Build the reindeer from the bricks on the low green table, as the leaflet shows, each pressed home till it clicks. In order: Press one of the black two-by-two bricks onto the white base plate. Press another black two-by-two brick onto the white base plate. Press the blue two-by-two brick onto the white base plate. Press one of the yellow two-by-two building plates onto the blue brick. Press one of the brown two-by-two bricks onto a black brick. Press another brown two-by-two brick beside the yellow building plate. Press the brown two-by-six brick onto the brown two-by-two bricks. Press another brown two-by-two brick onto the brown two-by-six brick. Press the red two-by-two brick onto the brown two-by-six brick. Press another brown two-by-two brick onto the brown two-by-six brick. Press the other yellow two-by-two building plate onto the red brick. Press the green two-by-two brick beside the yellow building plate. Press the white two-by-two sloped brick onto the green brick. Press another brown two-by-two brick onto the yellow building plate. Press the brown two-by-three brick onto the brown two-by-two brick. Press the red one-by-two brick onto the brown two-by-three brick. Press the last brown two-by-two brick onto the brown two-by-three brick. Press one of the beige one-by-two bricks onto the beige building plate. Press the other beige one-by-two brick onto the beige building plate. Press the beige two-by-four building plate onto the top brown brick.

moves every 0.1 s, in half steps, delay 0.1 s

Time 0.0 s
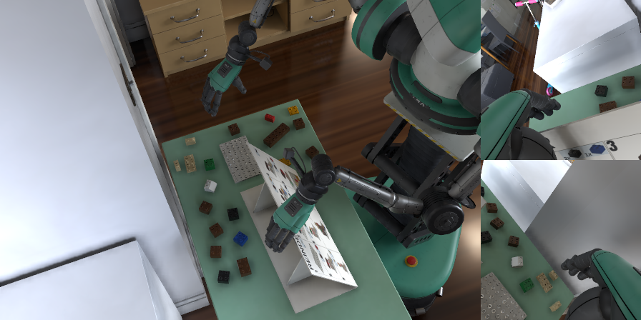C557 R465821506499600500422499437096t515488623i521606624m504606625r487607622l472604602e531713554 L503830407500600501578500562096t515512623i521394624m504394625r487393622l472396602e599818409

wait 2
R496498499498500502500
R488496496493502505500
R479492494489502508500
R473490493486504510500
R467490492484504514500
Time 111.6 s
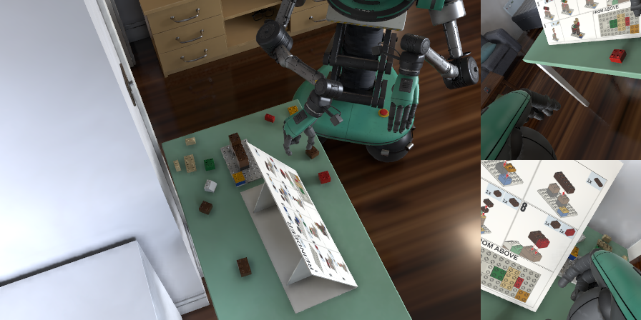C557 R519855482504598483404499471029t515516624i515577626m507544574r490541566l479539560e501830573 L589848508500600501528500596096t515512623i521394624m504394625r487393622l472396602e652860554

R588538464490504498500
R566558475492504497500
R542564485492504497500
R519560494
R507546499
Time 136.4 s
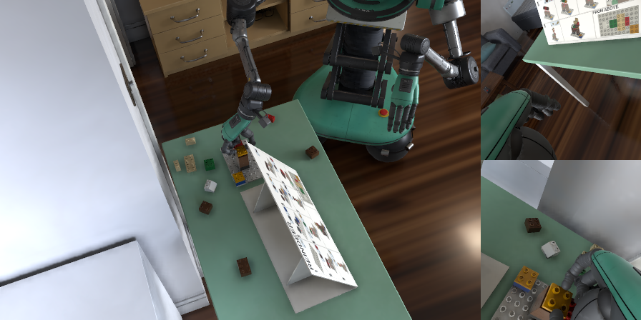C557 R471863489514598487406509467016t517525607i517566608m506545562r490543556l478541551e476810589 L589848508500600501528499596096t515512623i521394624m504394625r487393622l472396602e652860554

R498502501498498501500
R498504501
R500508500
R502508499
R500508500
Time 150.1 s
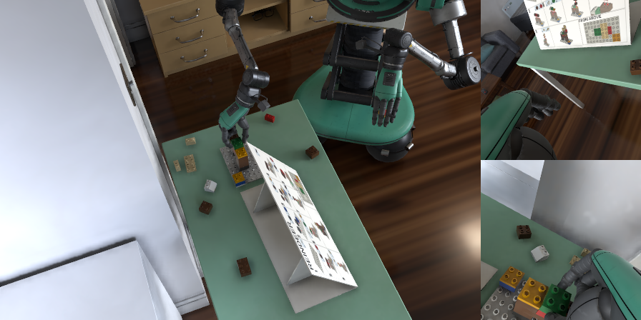C557 R468860496509597476407500463018t516524624i515569625m507545562r490543556l478541551e467809601 L577849516500600500528500596096t515512623i521394624m504394625r487393622l472396602e650855549

R503478500t500491500i500508500m500499504r500498503l500499503 L442500540e475464477
R506460500m500498507r500499503 L459502530e483472483
R521440500t500495500i500505500m500499508r500498506l501498506 L479500515e492482491
R542430503i500501500m500500506r500499504
R562424502m500500504r500500504l500500503
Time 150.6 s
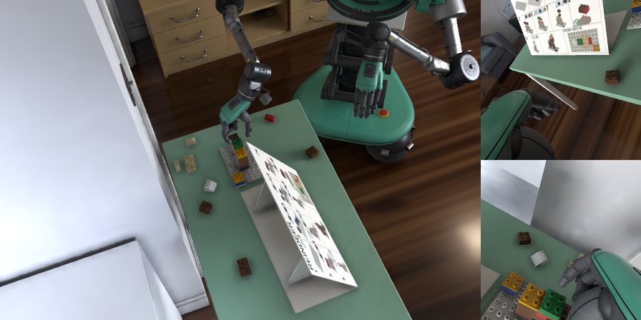C557 R471852496510597476407500463029t515516624i515577625m507543570r490541561l478539556e467806601 L566849524500600500528500596096t515512623i521394624m504394625r487393622l472396602e645846543

R571422503m500500503r500500502l500500502
R576424503r500500502e523462480
R578424504r500500502e527460477
R579424503l501500501e530462477
R579424503r500499501e533464474 L500498500
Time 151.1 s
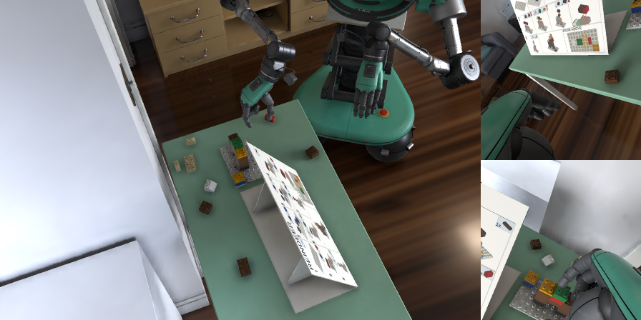C557 R489832497509597476407499463029t515516624i515577625m507543574r490541565l478539559e472798596 L566849524500600501528499596096t515512623i521394624m504394625r487393622l472396602e645846543

R576424503e539460475
R578424504
R576424503
R578422502
R578424504
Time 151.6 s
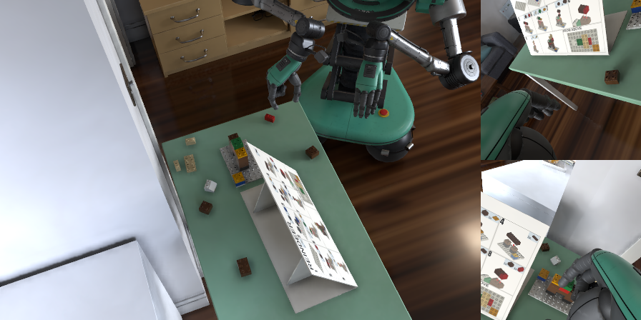C557 R509813498509597476407500463029t515516624i515577625m507544574r490540566l479539559e482788590 L566849524500600501528499596096t515512623i521394624m504394625r487393622l472396602e645847543

R578424504
R578426504
R576426503e568458484
R571430503e567460490
R561440503
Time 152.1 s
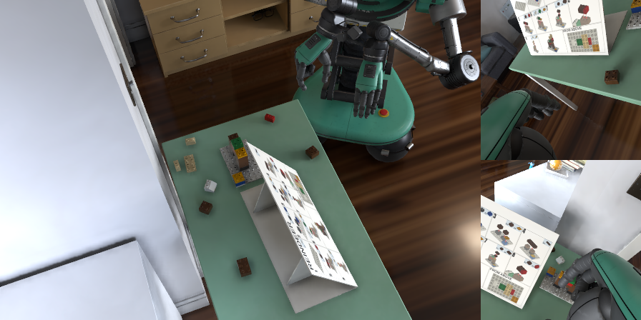C557 R528794499509597476407500463029t515516624i515577625m507544574r490540566l479539559e498779584 L566849523500600501528499596096t515512623i521394624m504394625r487393622l472396602e645846543

R547456502
R533466501
R517482501
hold
hold
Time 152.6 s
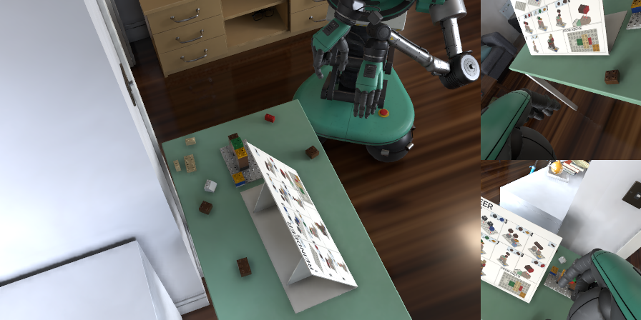C557 R538785499509597476407500463029t515516624i515577625m507544574r490540566l479539559e509773582 L566849524500600501528499596096t515512623i521394624m504394625r487393622l472396602e645846543

R500500500
L500500500
R501492502e500506494 L500502500
R500482503e501510489 Le508492509
R501474504498500501500e505506488 L500502500e513484515
R501468504e508498491 Le518478521
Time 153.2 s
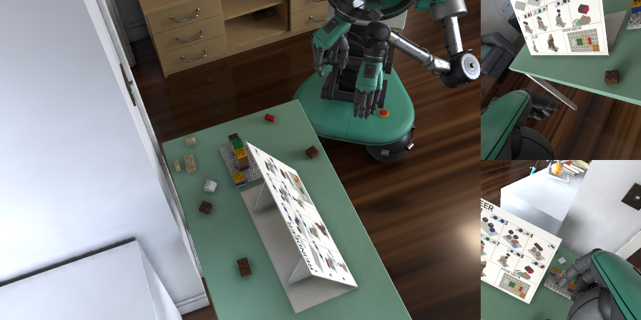C557 R538782499509597476407500462029t515516624i515577625m507544574r490540566l479539559e510774581 L566849523500600501528499596096t515512623i521394624m504394625r487393622l472396602e646846544

R500464503e510492494 L501502502e521472524
R500460503e515486495 Le522466529
R500462500e516480500 Le522464529
R500460500e515472502 Le521462530
R502464499e517472504 Le518464527
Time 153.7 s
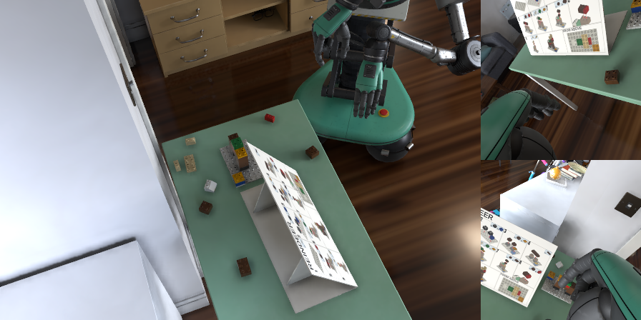C557 R538772500509596475407499463029t515516624i515577625m507544574r490540566l479539559e513771580 L566849524500600501528499596096t515512623i521394624m504394625r487393622l472396602e650838550

R500466497e517474504 L500500500e515466524
R499472496e515480502 Le513470521
R500476497e513484502 L500498500e510474518
R499484498 Le508480512
R499492499
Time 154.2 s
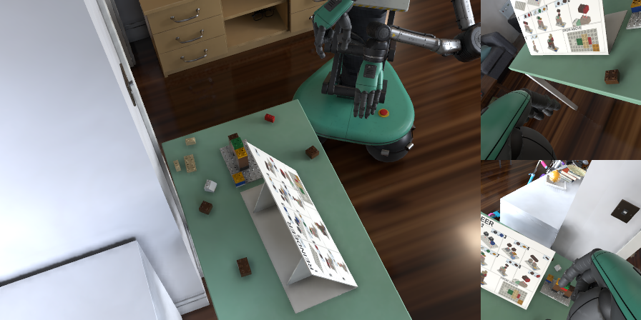C557 R538764499509597475407499463029t515516624i515577625m507544574r490540566l479539559e517765581 L566849524500600501528499596096t515512623i521394624m504394625r487393622l472396602e654829556

R499498499501500499500
L500498500
hold
hold
hold
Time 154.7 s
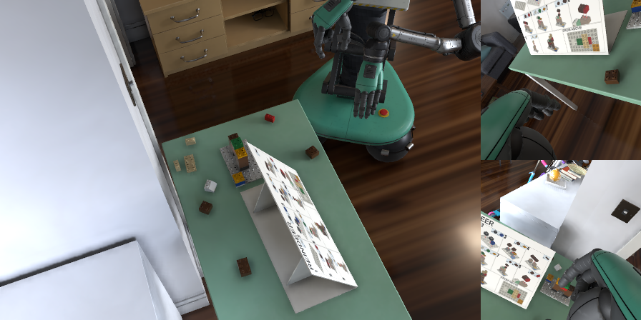C557 R538764499510597476407500462029t515516624i515577625m507544574r490540566l479539559e518764581 L566849523500600501528499596096t515512623i521394624m504394625r487393622l472396602e654828556

B500499500
R500500500 B503494501
B506486502
B511476504
B514468505
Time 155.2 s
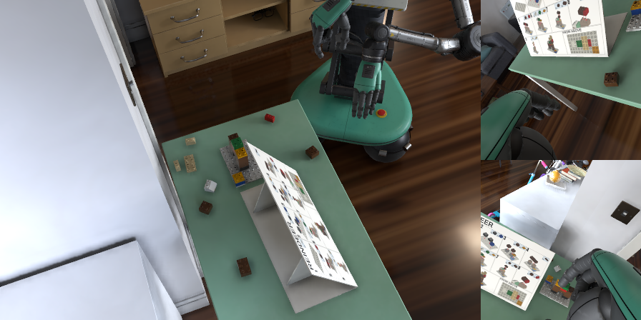C557 R536764498509597476407499462029t515516624i515577625m507544574r490540566l479539559e516764580 L563849523499600501527500596096t515512623i521394624m504394625r487393622l472396602e652828556

B518460507
B521454508
B524447509
B527442509
B528438510
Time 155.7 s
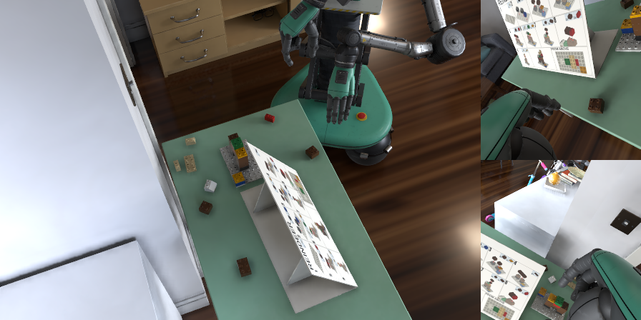C557 R515764493510597476408500460029t515516624i515577625m507544574r490540566l479539559e495764575 L542849518499600501525499597096t515512623i521394624m504394625r487393622l472396602e631828554

B530435511
B531433511
B531432511
B530433511
B530435511
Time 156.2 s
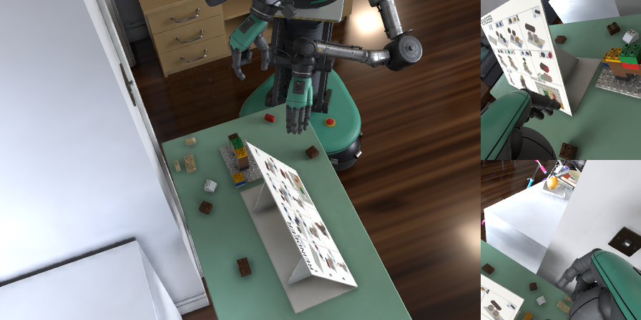C557 R483764484511597477410500456029t515516624i515577625m507544574r490540566l479539559e462764565 L510849510500600501521499598096t515512623i521394624m504394625r487393622l472396602e599828550

B529438510
B527441509
B524446509
B522453508
B518460507
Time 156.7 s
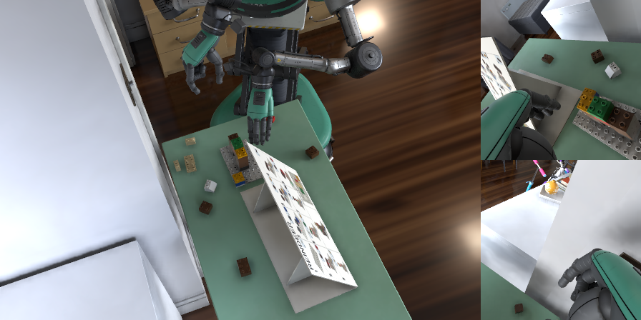C557 R456764475512597477412500453029t515516624i515577625m507544574r490540566l479539559e431764555 L482849502500600501517499598096t515512623i521394624m504394625r487393622l472396602e569828545

B515467505
B511475504
B507484503
B503493501
hold
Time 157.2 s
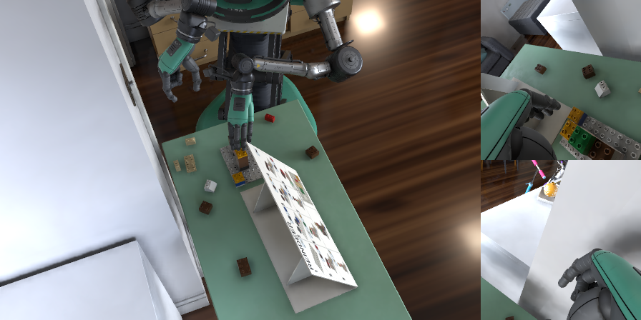C557 R444764471513597477412500452029t515516624i515577625m507544574r490540566l479539559e416764550 L469849498500600501516499599096t515512623i521394624m504394625r487393622l472396602e554828542

R507496503
hold
hold
hold
hold
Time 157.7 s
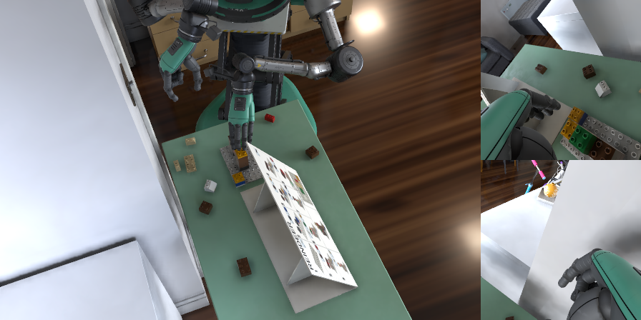C557 R445764471512597477412500452029t515516624i515577625m507544574r490540566l479539559e415764550 L470849498500600501516499599096t515512623i521394624m504394625r487393622l472396602e553828541

hold
hold
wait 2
E507503
E530511
E563523
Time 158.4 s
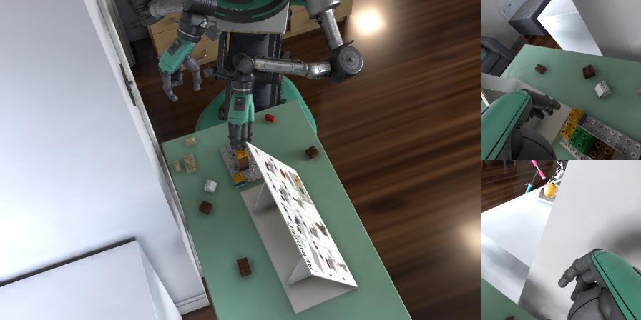C557 R444764471512597477412500452029t515516624i515577625m507544574r490540566l479539559e415764550 L470849498500600501516499599096t515512623i521394624m504394625r487393622l472396602e553828541

E595535
E613542
E610541
E587532
hold
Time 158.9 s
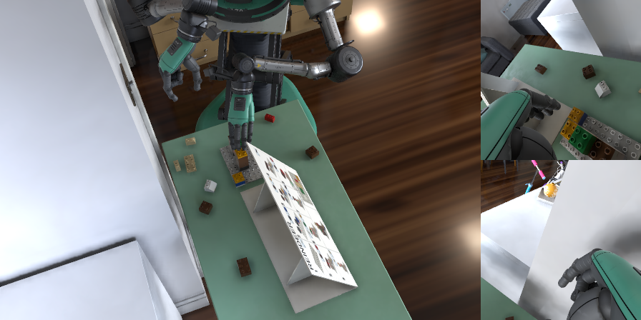C557 R444764471512597477412500452029t515516624i515577625m507544574r490540566l479539559e415764550 L470849498500600501516499599096t515512623i521394624m504394625r487393622l472396602e553828541

hold
hold
hold
hold
hold
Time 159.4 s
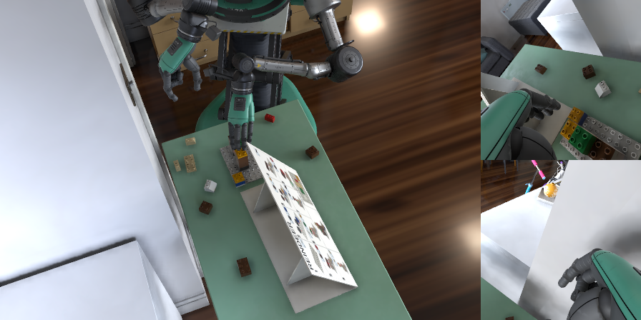C557 R445764471512597477412500452029t515516624i515577625m507544574r490540566l479539559e415764550 L470849498500600501516499599096t515512623i521394624m504394625r487393622l472396602e553828541

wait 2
Li499500500m500513500r500505501
Li497500500m500539491r500528499l501515506
Li495500500m501556468r501560477l505546502
Li495500500m502544454r502557452l507562477
Lm502521461r505531449l506545454
Lm501505481r502506470l504516459
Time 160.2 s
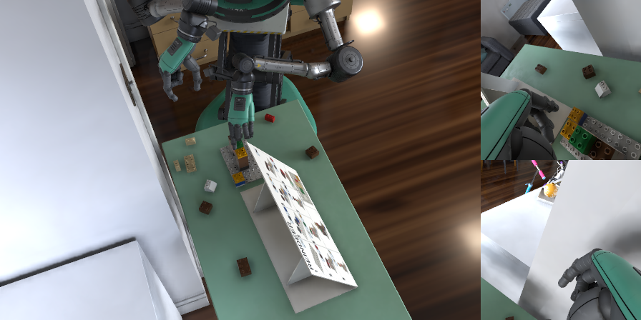C557 R445764471512597477412500452029t515516624i515577625m507544574r490540566l479539559e415764550 L470849498500600501516499599074t515512623i516395624m505452594r489454597l475445602e553828541

Lr500500490l501501482
hold
Lm500500499r500500498l501500498
hold
Lr500500499
L498500500t500498501i500508502l500499499
L488504488500502498500t500493502i500513502l500499499
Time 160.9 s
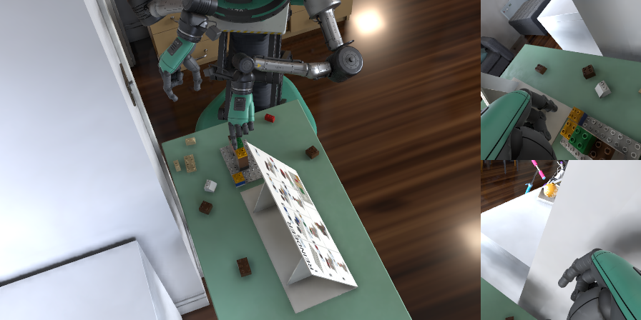C557 R445764471512597477412500452029t515516624i515577625m507544574r490540566l479539559e415764550 L470849498500600501516499599072t515512623i515395624m506457574r490460566l479462561e553828541

L474508474498502494500t500488501i500516501
L456514454498504490500t500487501i500512500
L440518442498506486500i500510500
L430524432496506484500i500511500
L426528426494506484500t500496498i500504500
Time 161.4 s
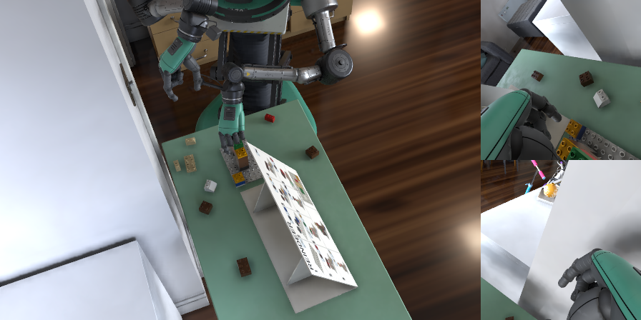C557 R445764471512597477412500452029t515516624i515577625m507544574r490540566l479539559e415764550 L462852490506600500519499598046t515497626i515415626m506457574r490460566l479461560e543827538

L428542428494508484500t500492499i500505500
L434556436494508484500t500490500
L452568452494506486500t500498500i500505499
L468572468494506488500t501486499i502516497m500500498r500500498l500500498e448498508
L484564484496504492500t500498500i500499500m500499500r499500500l500500499
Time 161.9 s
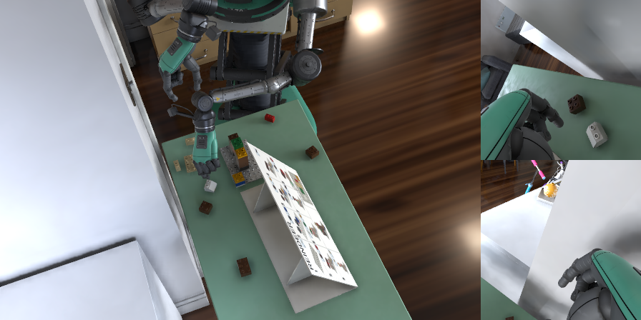C557 R444764471512597477412500452029t515516624i515577625m507544574r490540566l479539559e415764550 L446863474521598496524499597033t515488625i515424625m506457574r490460566l479461560e520823535

L494550494496504494500i500496501m500500501r500500501
L498530500t499502500i499492501l500500501
hold
L500500500
hold
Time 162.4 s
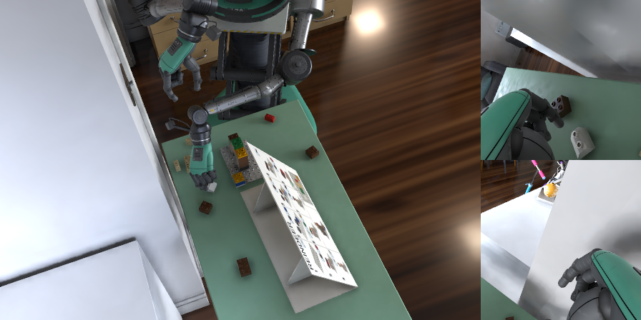C557 R445764471512597477412500452029t515516624i515577625m507544574r490540566l479539559e415764550 L443874471525597493527500596029t515484624i515423625m506457575r490460566l479461560e515824537

L502502500t500497500i500502500
L500518500t500495500i500505500
L500538500500502500500t500495500
L500540500t500496500i500504500
L500526500t500496500i500504500
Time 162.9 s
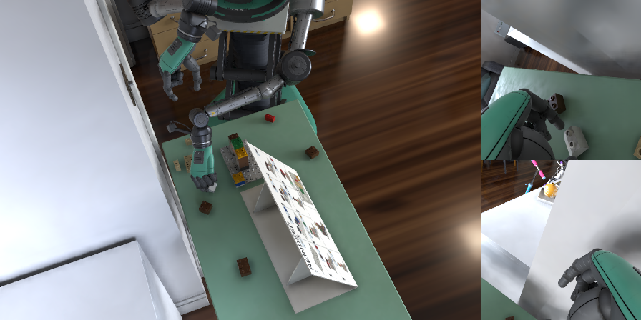C557 R444764471512597477412500452029t515516624i515577625m507544574r490540566l479539559e415764550 L444879471525597493528500596022t515479624i515428625m506457575r490460566l479461560e515825537

L500510500t500496500i500504500
Lt500496500i500504500
Lt500496500i500505500
Lt500495499i500505499
Lt502480494i503520493m500500497r500500498l500500498
Lt504466486i506533485r500500497
Lt504461482i506537481m500500497r500500497l501500497
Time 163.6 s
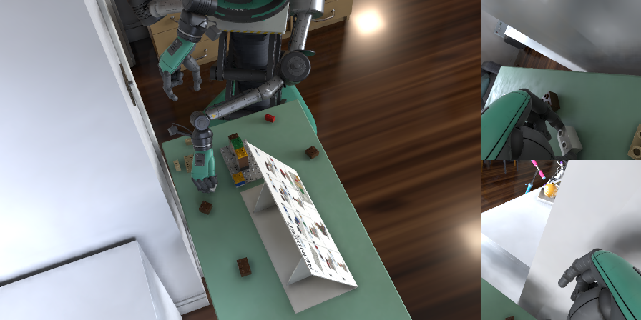C557 R444764471512597477412500452029t515516624i515577625m507544574r490540566l479539559e415764550 L444881471525597493528500596015t515474624i516433625m506457574r490460566l479461559e514826538

Lt504460482i507538482m500500497r500500497
Lm500500497r500500497l501499498
Lm500500497r500500497l500500498
L500498500i506539481m500500497r500500497l500500498
L500482502
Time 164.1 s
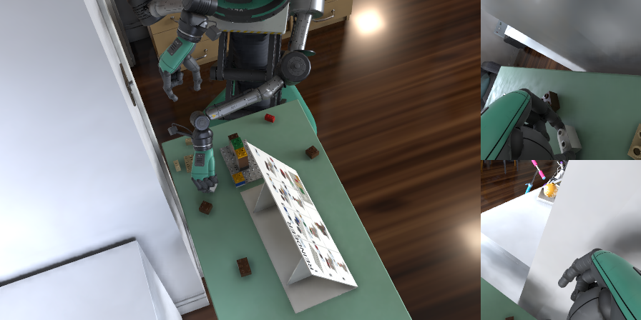C557 R444764471512597477412500452029t515516624i515577625m507544574r490540566l479539559e415764550 L444881471525597493528500596013t514472624i516433625m506456569r490460561l479460555e515826538

L502460506t506462483m500500497r500499497l500499498
L512440524
L524434544m500500497l500499498e552494486
L526442550500490500500m500499498r499499499
L522458540500476500500
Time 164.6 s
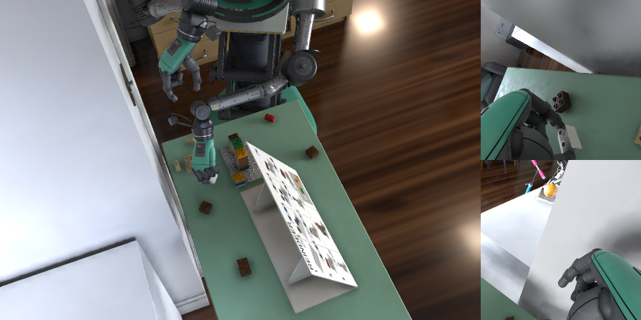C557 R444764471512597477412500452029t515516624i515577625m507544574r490540566l479539559e415764550 L446871476525597493528500596013t514472624i516433625m506456564r491459557l479459552e521825536

L514472530502466500500
L510480524502462500500r500499499l500499499
L508482520500460500500
L510482518500460498500
L510482518500460498500
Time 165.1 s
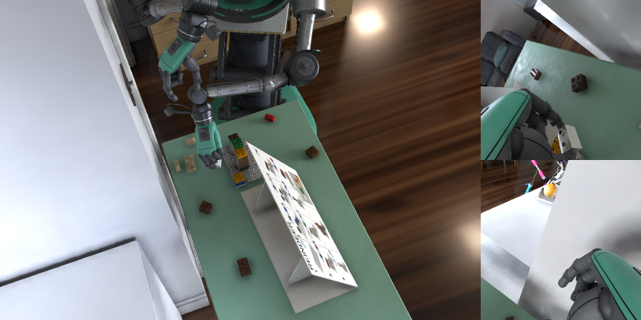C557 R444764471512597477412500452029t515516624i515577625m507544574r490540566l479539559e415764550 L450864483525597500501500600013t514472624i516433625m506456563r490458556l478458551e520825536

L510482518502460500500
L510482518500460500500
L510482518500460500500e478476494
L508482518500460500500e490430472
L510480518500460500500e496400462
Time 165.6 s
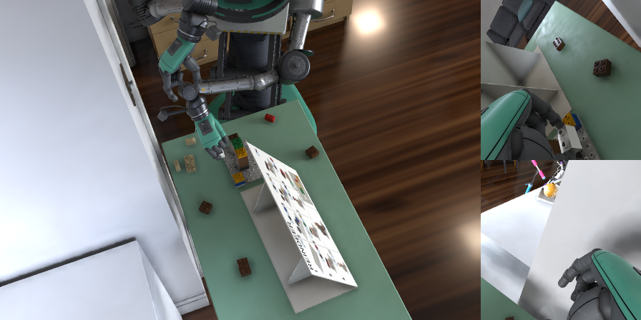C557 R444764471512597477412500452029t515516624i515577625m507544574r490540566l479539559e415764550 L452859488524597509466500594013t514472624i516433625m506456563r490458556l478458551e513823537

L514480516502460498500t507462482r500499500e494398470
L514480518502460500500e488414482
L512480516502460500500e486426490
L512480516502460500500e484434496
L512480516502460500500e486442500
